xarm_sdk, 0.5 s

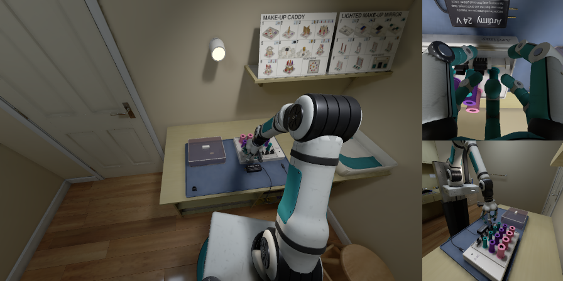R 595 33 115, 21 6 -98, 57 80 17, 45, tips 0 -49 147, 47 -15 146, 13 17 145, 12 -17 99, -20 -13 145. Base. Camera 20 199 868, 64 10 -76, 16 -99 0
arm.set_servo_cartesian([594.5, 33.1, 115.2, 169.9, 7.6, 143.2])
arm.set_gripper_position(242)
arm.move_thumb(0.0, -49.2, 146.7)
arm.move_index(46.8, -15.4, 146.5)
arm.move_middle(13.5, 16.8, 145.4)
arm.move_ring(12.3, -16.5, 99.3)
arm.move_little(-20.2, -12.5, 145.4)
base.move(0.0, 0.0, 0.0)

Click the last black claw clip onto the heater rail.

arm.set_servo_cartesian([519.2, 124.0, 119.3, 169.2, 7.7, 143.1])
arm.set_gripper_position(240)
arm.move_thumb(0.0, -49.0, 146.6)
arm.move_index(46.9, -15.4, 146.4)
arm.move_middle(12.8, 16.7, 146.0)
arm.move_ring(12.4, -16.6, 99.0)
arm.move_little(-17.3, -5.5, 146.5)
base.move(0.0, 0.1, 0.0)
